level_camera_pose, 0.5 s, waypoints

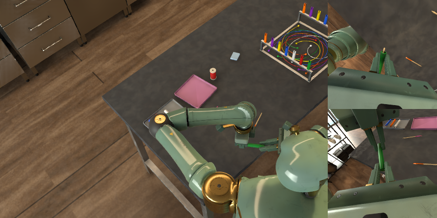R 189 1294 694, -84 50 19, 22 0 98, 14. L 111 1289 712, 0 100 0, 23 0 97, 14. Camera 1399, -13 81 57, 99 16 0
R547823423416550519522500598014 L528822428500600500523500597014

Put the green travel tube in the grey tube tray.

R547823424416550519522500598063 L528822428500600500523500597000
